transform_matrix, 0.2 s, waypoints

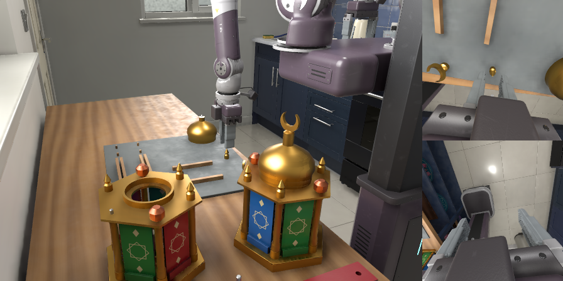R 330 -249 327, 0 0 -100, 0 -100 0, 94. L 247 285 64, 0 0 -100, 100 -4 0, 29. Base. Camera -602 691 464, 85 -36 -39, -39 -92 0
right matrix: 1.000 0.000 -0.002 0.330 0.000 -1.000 0.000 -0.249 -0.002 0.000 -1.000 0.327; gripper: 0.094
left matrix: 0.042 0.999 0.005 0.247 0.999 -0.042 0.004 0.285 0.004 0.005 -1.000 0.064; gripper: 0.029
base: 0.000 0.000 0.000

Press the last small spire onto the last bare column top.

right matrix: 1.000 0.000 -0.001 0.330 0.000 -1.000 0.001 -0.248 -0.001 -0.001 -1.000 0.328
left matrix: 0.042 0.999 0.005 0.247 0.999 -0.042 0.003 0.285 0.004 0.005 -1.000 0.064
base: 0.000 0.000 -0.001
